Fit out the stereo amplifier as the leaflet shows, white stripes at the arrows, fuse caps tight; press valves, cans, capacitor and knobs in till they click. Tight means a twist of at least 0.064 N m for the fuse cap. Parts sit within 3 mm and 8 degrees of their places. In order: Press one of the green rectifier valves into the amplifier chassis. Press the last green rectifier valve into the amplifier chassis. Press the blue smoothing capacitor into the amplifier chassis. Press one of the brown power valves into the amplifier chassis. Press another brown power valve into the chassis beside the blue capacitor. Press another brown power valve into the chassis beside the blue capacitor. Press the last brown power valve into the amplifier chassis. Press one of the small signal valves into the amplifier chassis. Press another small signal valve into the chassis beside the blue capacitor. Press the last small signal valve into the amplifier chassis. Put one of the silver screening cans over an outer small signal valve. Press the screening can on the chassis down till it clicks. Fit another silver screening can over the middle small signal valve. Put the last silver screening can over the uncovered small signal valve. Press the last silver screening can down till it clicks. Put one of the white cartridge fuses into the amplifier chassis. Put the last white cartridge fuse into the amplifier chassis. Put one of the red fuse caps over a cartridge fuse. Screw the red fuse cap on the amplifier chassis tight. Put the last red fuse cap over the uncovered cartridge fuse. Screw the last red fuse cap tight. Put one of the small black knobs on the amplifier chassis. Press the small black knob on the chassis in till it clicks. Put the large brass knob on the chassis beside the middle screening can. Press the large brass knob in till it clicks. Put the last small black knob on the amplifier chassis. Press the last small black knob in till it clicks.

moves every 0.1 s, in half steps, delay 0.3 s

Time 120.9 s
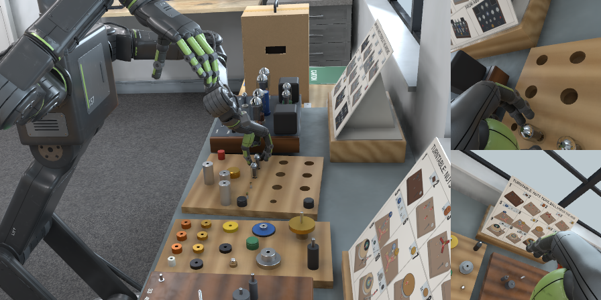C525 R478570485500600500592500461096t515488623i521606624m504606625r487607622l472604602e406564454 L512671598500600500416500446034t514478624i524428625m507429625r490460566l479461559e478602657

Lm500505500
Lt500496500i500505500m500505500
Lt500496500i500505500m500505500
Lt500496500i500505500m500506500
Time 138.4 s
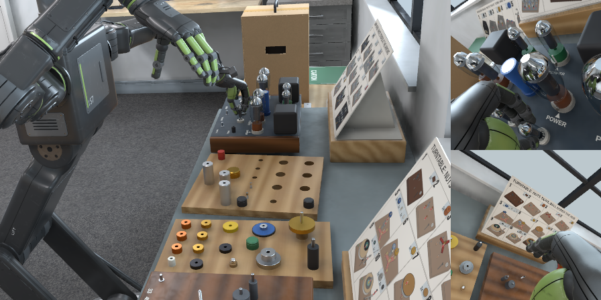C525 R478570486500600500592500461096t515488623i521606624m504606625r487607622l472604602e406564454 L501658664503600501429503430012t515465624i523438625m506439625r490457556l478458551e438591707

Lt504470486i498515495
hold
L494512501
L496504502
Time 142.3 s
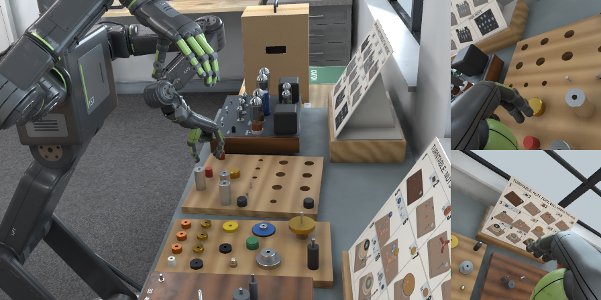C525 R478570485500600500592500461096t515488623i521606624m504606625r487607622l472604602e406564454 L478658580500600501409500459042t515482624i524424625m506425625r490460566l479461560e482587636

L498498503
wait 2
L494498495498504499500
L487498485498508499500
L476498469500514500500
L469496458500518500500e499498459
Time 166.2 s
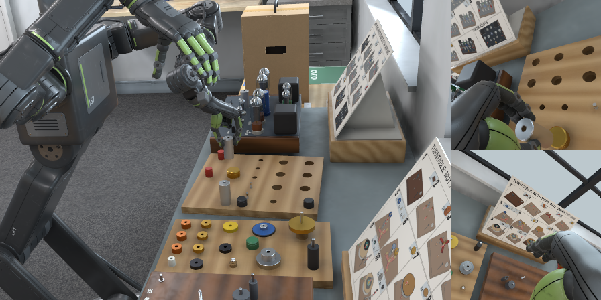C525 R478570486500600500592500461096t515488623i521606624m504606625r487607622l472604602e406564454 L493650595500600499408500460020t516470624i523434625m506436625r490459557l478459552e477576660

L512470605500494500500e432492604
L511470607500494500500e422496597
L510470604501494498500
L512474605503494500500
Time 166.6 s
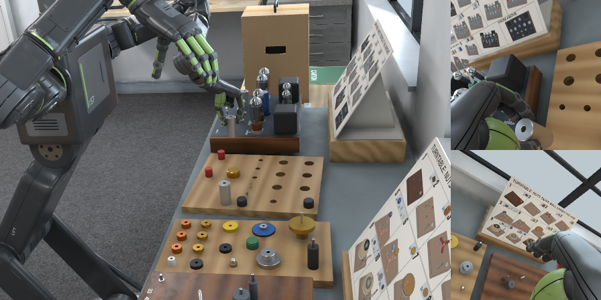C525 R478570485500600500592500461096t515488623i521606624m504606625r487607622l472604602e406564454 L495645615500600499410500457019t516470624i523435625m505436625r490457556l478458551e469574678

L512482605502494501500
L512490608500494500500
L512492608501494498500
L512494608501494498500
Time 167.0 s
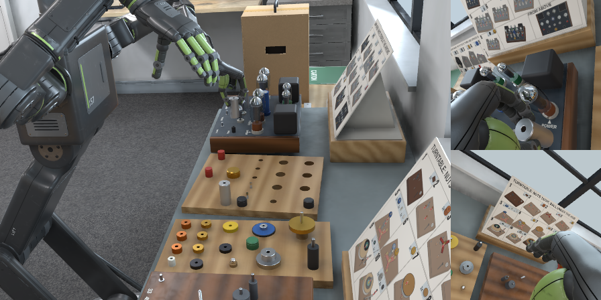C525 R478570486500600500592500461096t515488623i521606624m504606625r487607622l472604602e406564454 L498639641500600500412500453019t516470624i523435625m505436625r490457556l478458551e446577702

L512494608500494500500
L511496597500496500500
L509502580501496498500
L504510556
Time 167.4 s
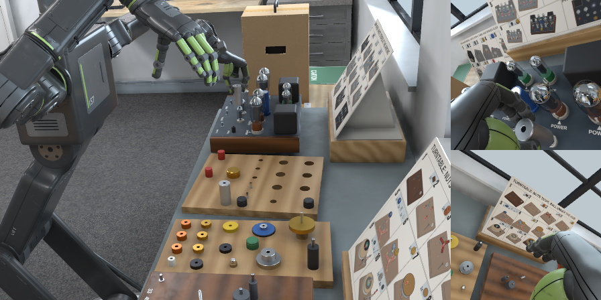C525 R478570486500600500592500461096t515488623i521606624m504606625r487607622l472604602e406564454 L501638665500600499414499449019t516470624i523435625m505436625r490457556l478458551e427585712

L501514531
L500512513500498500500
hold
hold
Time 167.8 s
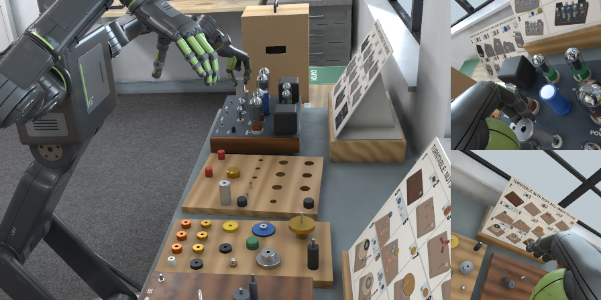C525 R478570486500600500592500461096t515488623i521606624m504606625r487607622l472604602e406564454 L502639681500600499415500447019t516470624i523435625m505436625r490457556l478458551e419589714

L498498499
hold
Lt503465484i498518494m500518492
L501500498t503463483i498519493m500519491
L502502497498500499500t503463482
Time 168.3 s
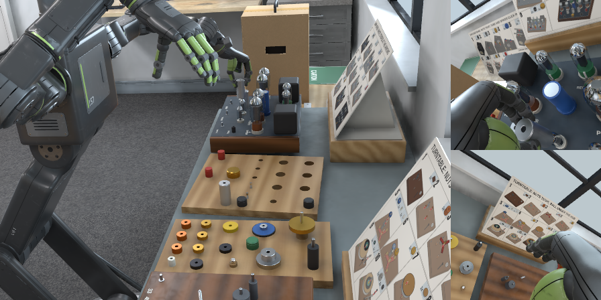C525 R478570486500600500592500461096t515488623i521606624m504606625r487607622l472604602e406564454 L503641682500600499416499446019t516470624i523435625m505436625r490457556l478458551e419589714

hold
L498506499
L497516500
L497524500
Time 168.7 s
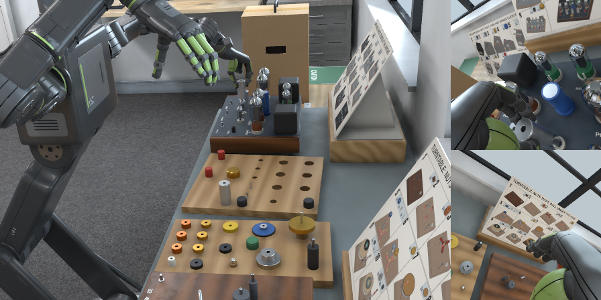C525 R478570486500600500592500461096t515488623i521606624m504606625r487607622l472604602e406564454 L503641681500600499416500446018t515469624i524435625m505436625r490457556l478458551e419588714

L498524499
L498524499
L498524499
L497524500
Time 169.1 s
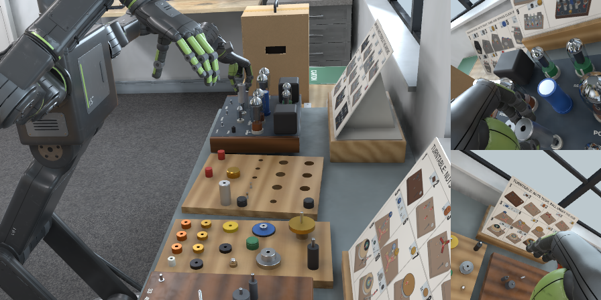C525 R478570486500600500592500461096t515488623i521606624m504606625r487607622l472604602e406564454 L503646682500600499416500446018t515469624i524435625m505436625r490457556l478458551e420589714

L496524499
L498520499
L498514499
L498510499
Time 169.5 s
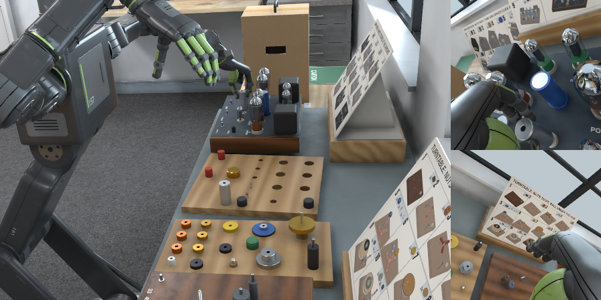C525 R478570486500600500592500461096t515488623i521606624m504606625r487607622l472604602e406564454 L503651682500600499416500446018t515469624i524435625m505436625r490457556l478458551e420589714

L497510500
L497510500t504464483i496520492m501520490
L496510499
L496510499
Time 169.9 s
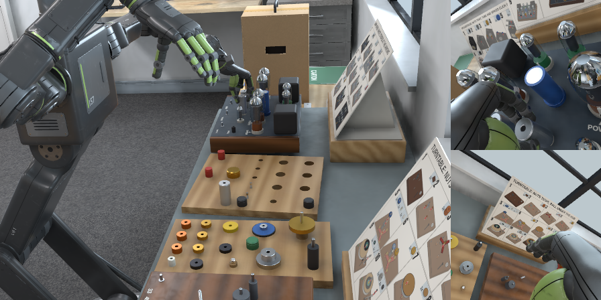C525 R478570486500600500592500461096t515488623i521606624m504606625r487607622l472604602e406564454 L503655682500600499416500446018t515469624i524435625m505436625r490457556l478458551e421589713

L496514499i497519493m497519490
L494518501
L494522501t507463483
L493524502
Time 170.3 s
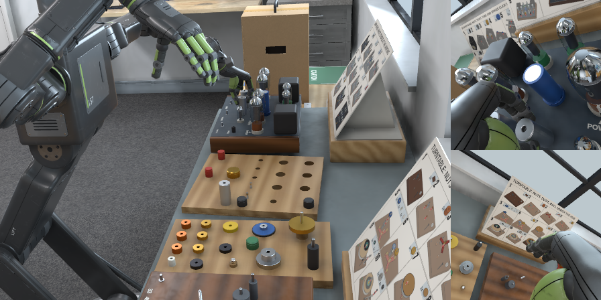C525 R478570486500600500592500461096t515488623i521606624m504606625r487607622l472604602e406564454 L503656682501600500416501446019t514470624i524436625m508436625r490457556l478458551e422589713

L492522504498500503500t507462482i498518494m500519492
L494518505
L495508504
L495504504
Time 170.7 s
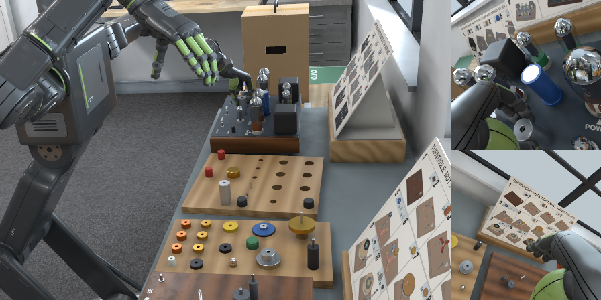C525 R478570485500600500592500461096t515488623i521606624m504606625r487607622l472604602e406564454 L503657681502600499415502447018t513469624i523436625m505436624r490457556l478458551e422589713

hold
hold
hold
L496504502t503480493i498509497m501510496
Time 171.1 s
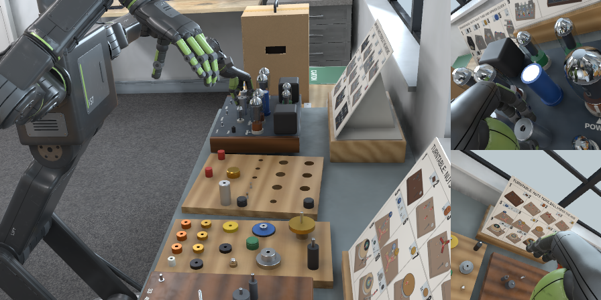C525 R478570486500600500592500461096t515488623i521606624m504606625r487607622l472604602e406564454 L503656681501600498415500447018t513469624i525435625m504436625r490457556l478458551e421589713

L498502503t500501500i500501500m500501500
L496498502t500502500i500498500m500498500
L496490502t500503500i500496500m499496500
L496470502t500511500i500490500m500490500r500501502l500501501
L496446499t501513500i499488500m501489500r501503503l501503503
L494426485t501509500i499493500m501494500r500502506l501502505
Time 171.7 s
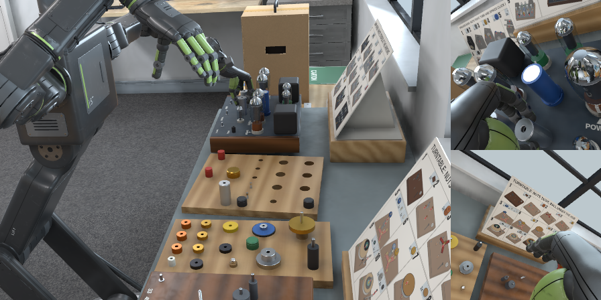C525 R478570486500600500592500461096t515488623i521606624m504606625r487607622l472604602e406564454 L503656681501600498415500447023t513472624i525433625m505434625r490457556l478458551e421589714

L493418467503502500500t501502500i499500500m501498500r500501504l500501503
L492438435503504500500l500500502
L488466407500506500500m501500500r500500502l500500502e555472482
L486482393499508502500e571464474
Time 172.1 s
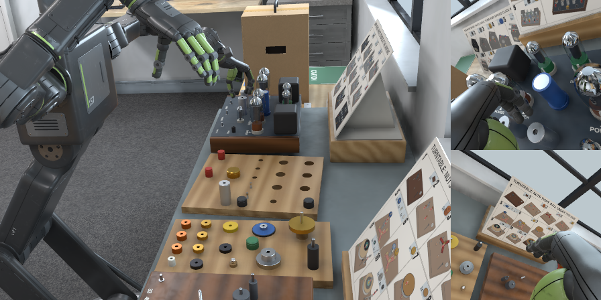C525 R478570486500600499592500461096t515488623i521606624m504606625r487607622l472604602e406564454 L503646680501600498416499447045t514483624i524422625m505424625r490460559l479461554e420589714

L488484392502506501500r500500502e583458465
L485490392502506501500r500500502l501500502
L485494392500508500500r500500502
L485502392499508502500r500500502
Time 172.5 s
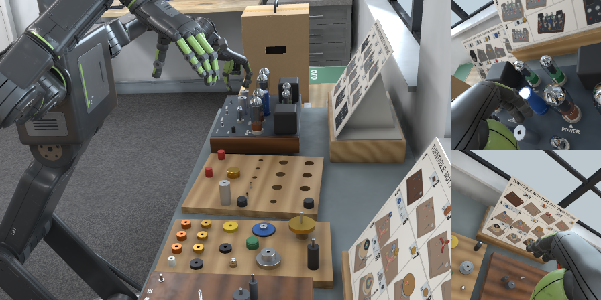C525 R478570486500600499592500461096t515488623i521606624m504606625r487607622l472604602e406564454 L501637662501600499413500450042t515482624i524425625m506424625r490460563l478461557e430583711

L486510393499506502500l500500501e589474427
L486520393500506500500e589480415
L487524396500508500500e581490408
L487524396500508500500e573500405
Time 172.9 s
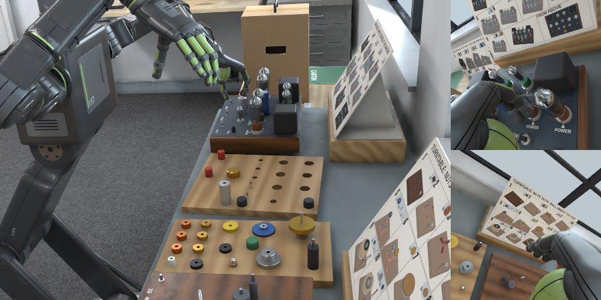C525 R478570486500600499592500461096t515488623i521606624m504606625r487607622l472604602e406564454 L498636636500600499411500455042t515482624i524425625m506424625r490460565l479461559e455575695

L486524398500506500500e567508397
L486526398500506500500e558508393
L487526396497508500500
L487526396497508500500
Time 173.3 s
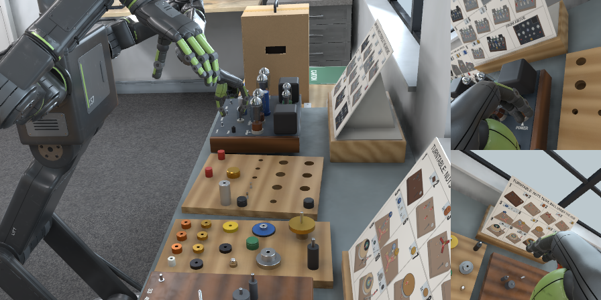C525 R478570486500600500592500461096t515488623i521606624m504606625r487607622l472604602e406564454 L496641615500600500409500459042t515482624i524425625m506424625r490460566l479461559e468574679

L487524399500506500500
L487526399500506500500e520520392
L486526398500508500500e511516392
L487524399498508499500
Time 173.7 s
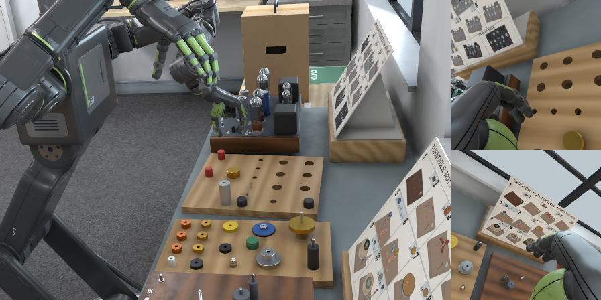C525 R478571485500600500592500461096t515488623i521606624m504606625r487607622l472604602e406564454 L494647592500600500407500464042t515482624i524425625m506424625r490460566l479461559e479577656

L486524401498506499500
L489520410498506499500
L491518427
Re500498500 L494510449498504499500e492538458
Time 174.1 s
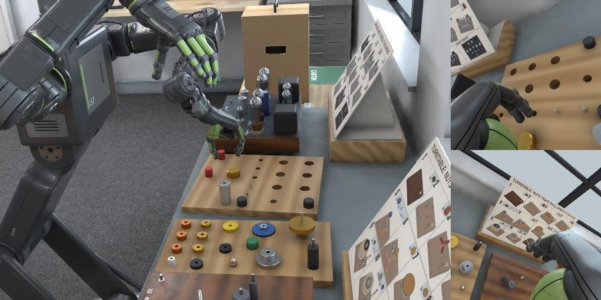C525 R478571485500600500592500461096t515488623i521606624m504606625r487607622l472604602e406564455 L491654566500600501405500469042t515482624i524425625m506424625r490460566l479461559e481583627

L495506468e494544478
L498502486e497526490
L500500497
hold
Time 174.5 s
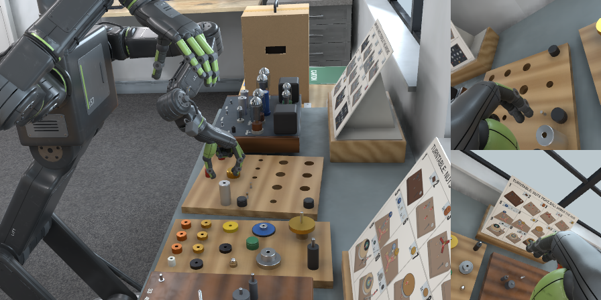C525 R478571485500600500592500461096t515488623i521606624m504606625r487607622l472604602e406564455 L490657552500600501404500472042t515482624i524425625m506424625r490460566l479461559e480588618

hold
L498506503
L498518503e498526499
L498528503499500502500e498546503
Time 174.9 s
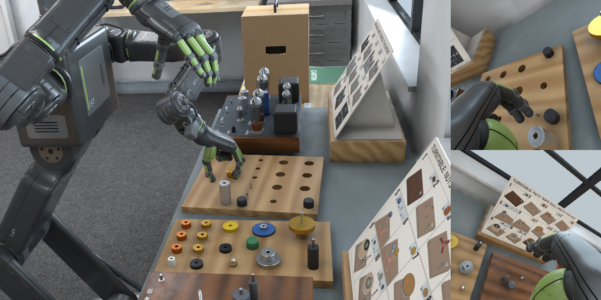C525 R478570485500600500592500461096t515488623i521606624m504606625r487607622l472604602e406564455 L490658550500600500404500472042t515482624i524425625m506424625r490460566l479461559e480592616

L498532503e496550505
L498526503e495544504
L498516503e496530502
Le497516500
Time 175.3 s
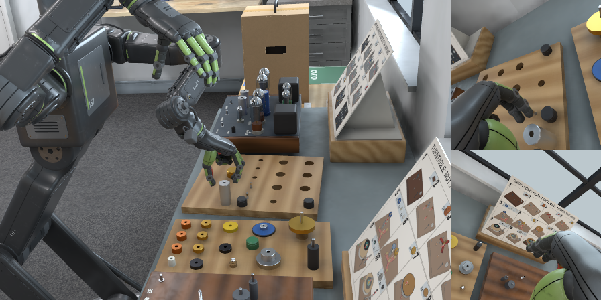C525 R478570485500600500592500461096t515488623i521606624m504606625r487607622l472604602e406564455 L489663550499600500404500472042t515482624i524425625m506424625r490460566l479461559e479599617

hold
hold
hold
L499498502t500495500i500504500m500505500
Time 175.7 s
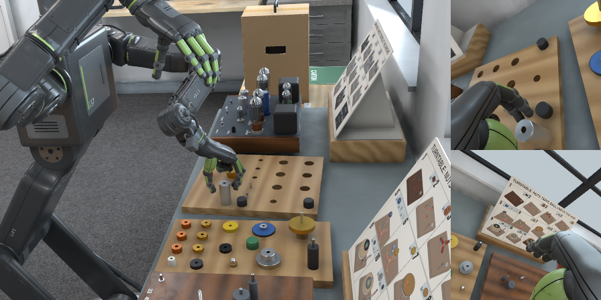C525 R478571485500600500592500461096t515488623i521606624m504606625r487607622l472604602e406564455 L489666550499600500404499472042t515482624i524425625m506424625r490460566l479461559e479604618

hold
Lt500495500i500505500m500505500
Lt500496500i500504500m500505500
Lt500496500i500504500m500505500
Lt500496500i500504500m500505500
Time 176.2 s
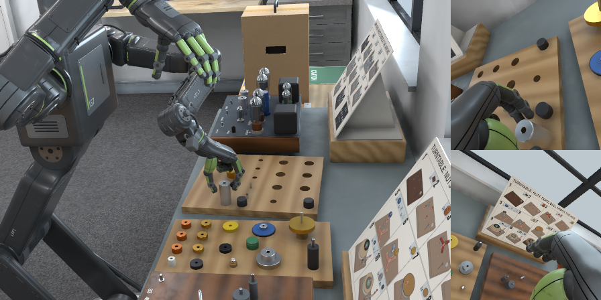C525 R478570485500600500592500461096t515488623i521606624m504606625r487607622l472604602e406564455 L489666550499600500404500472034t515478624i524429625m506429625r490460566l479461559e479604618

Lt500496500i500504500m500505500
Lt500495500i500504500m500505500
Lt500501500i500505500m500499500
Li500502500m500499500
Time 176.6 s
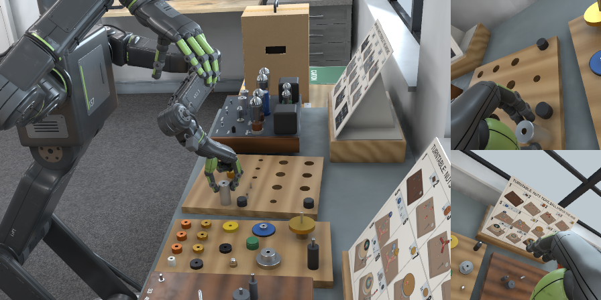C525 R478570485500600500592500461096t515488623i521606624m504606625r487607622l472604602e406564455 L489666550500600500404500473025t515474624i524434625m506434625r490460566l479461559e479604618

Lt501488497i499504499m500506498r500500499l500500499
Lt502478493i499507497m500511496r500500497l501500497
Lt502484496i499504498m500507497
L498488503t501484496i499507498m499508497r500500497l501499497
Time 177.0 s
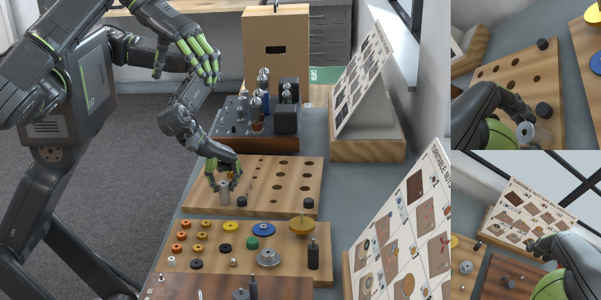C525 R478570485500600500592500461096t515488623i521606624m504606625r487607622l472604602e406564455 L489666550500600500404500473024t515475625i524437626m506434626r490460566l479461559e479604618

L499478507t502482495i498509498m499510496r500500497l501500498e502498507
L501464518498498499500t502481494i498510497l500500498e505494516
L502456537500496500500r500500497l500500498
L507456566500494500500l500500498e514472557
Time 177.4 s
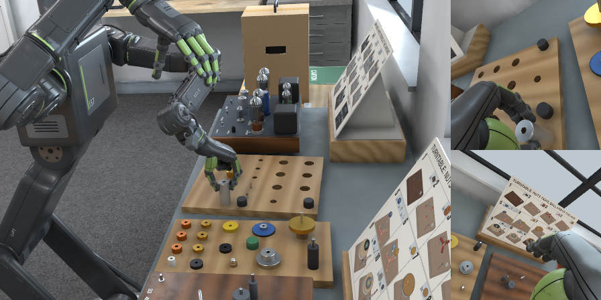C525 R478571485500600500592500461096t515488623i521606624m504606625r487607622l472604602e406564455 L489665550500600500404500473020t515471624i524436625m506436625r490460562l479460556e479603618

L509466593500492500500t502479494m500511496r500499497l500499498e514464577
L510472604500492500500l500499498e511442584
L509476606500492500500t502476492i499511496m500512495e505426585
L509476606502490501500t502474490i499513496m500513494r500499499l500499499e495442588
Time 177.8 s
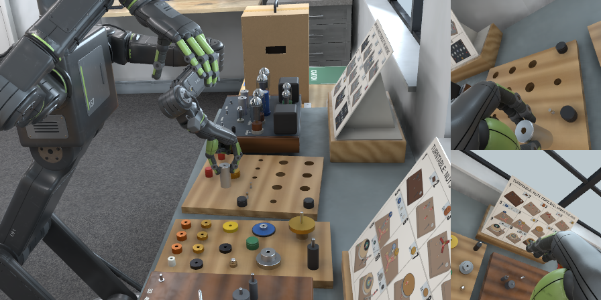C525 R478571485500600500592500461096t515488623i521606624m504606625r487607622l472604602e406564455 L491657561500600500405500469020t515471624i523436625m506436625r490460559l479460553e481600626

L508474605502490501500t502473490m499514494e488466597
L508476605502492501500r499499499l500499499e480480601
L510472604500492500500r499499499e472478605
L510476604500490500500e464484599
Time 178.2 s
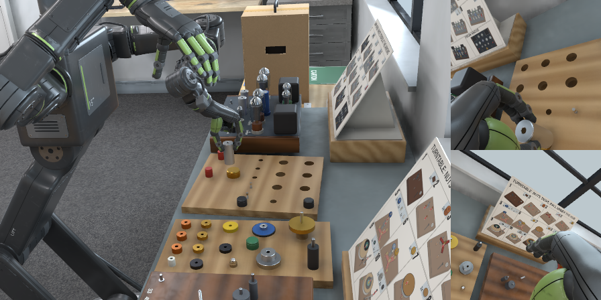C525 R478571485499600500592500461096t515488623i521606624m504606625r487607622l472604602e406565455 L493651586500600500407500462019t515471624i525437625m506436625r490458557l478459551e481586651

L510476604502490501500t503477492i497511496m500513495r500499499e456486595
L509474606502490501500t503475491i497512496m500514494e447490598
L509472603500490500500t503473490i497513495e438488596
L509474603501492498500
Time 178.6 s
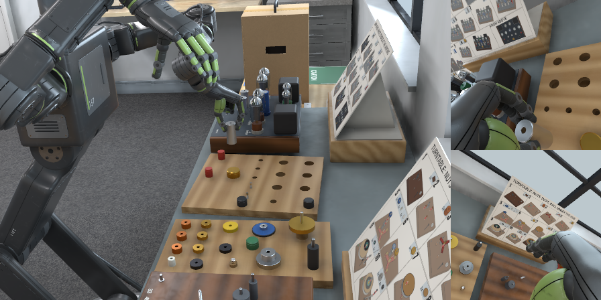C525 R478570486500600500592500461096t515488623i521606624m504606625r487607622l472604602e406564455 L495646606500600499410499457019t515471624i525437625m505436625r490458556l478458551e475583668

L510476604503492500500
L510478604500490500500t502476491i499512496m500513494
L510482604500490500500t503473490i498513496m500514494
L510484604501490498500
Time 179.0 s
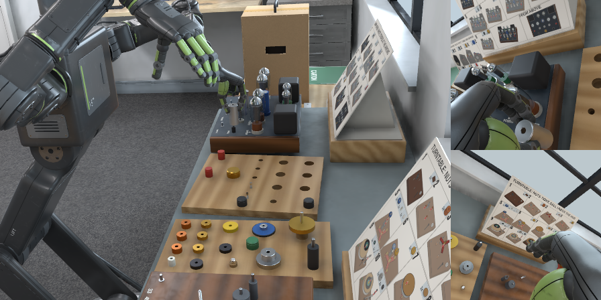C525 R478570486500600500592500461096t515488623i521606624m504606625r487607622l472604602e406564455 L497640631500600500413499450019t515471624i523436625m506436625r490457556l478458551e458581693

L512488603501490498500
L508498587500492500500t502473490
L506506568500494500500
L503512542
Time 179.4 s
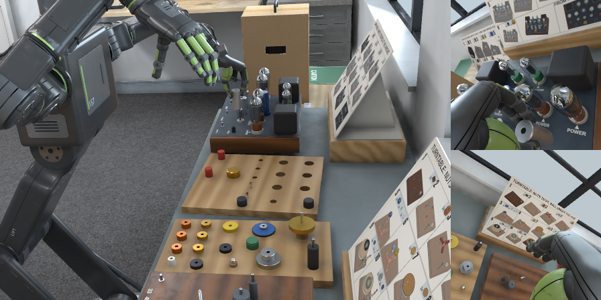C525 R478570486500600500592500461096t515488623i521606624m504606625r487607622l472604602e406564455 L500637654500600499417499444019t515471624i523436625m506436625r490457556l478458551e440585706

L501512521501498498500t502477492i499512496m500513495
L499508507t501482494i499510497m500510496
L497502500
hold
